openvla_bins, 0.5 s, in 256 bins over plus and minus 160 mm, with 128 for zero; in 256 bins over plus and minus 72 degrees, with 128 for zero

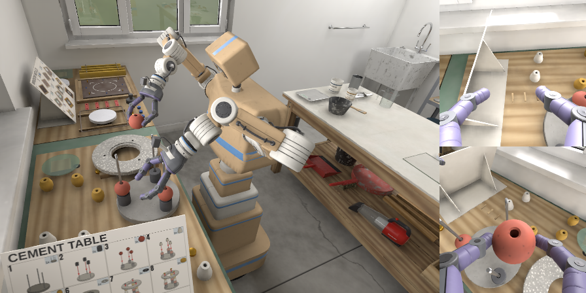R -302 -97 965, -41 89 -19, -88 -33 34, 50, tips 0 -32 146, 0 34 146. L -214 108 724, -76 65 10, -40 -57 72, 60, tips 0 38 146, 0 -38 146. Base. Camera 1634, 8 -81 -59

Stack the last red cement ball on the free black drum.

155 130 135 128 128 128 71 128 128 128 128 128 128 128 128 128 128 128 128 122 128 128 128 128 128 128 128 128 128
